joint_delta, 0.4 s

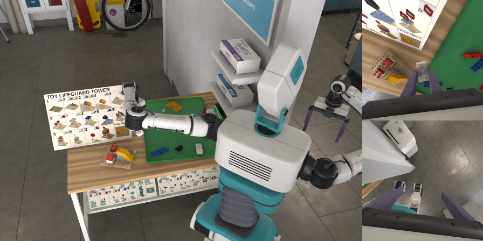R joints 107 42 -65 116 -61 115 -97, 330 -174 303, 0 0 -100, 0 -100 0, 128. L joints 74 132 -87 91 -75 87 36, 68 666 102, -2 -12 -99, 98 -21 1, 30. Torso joints 262. Base. Camera -912 -221 1246, 65 41 -64, 54 -84 2

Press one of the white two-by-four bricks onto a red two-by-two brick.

R499500500501499499500500 L520604446431517496523490 B500500500
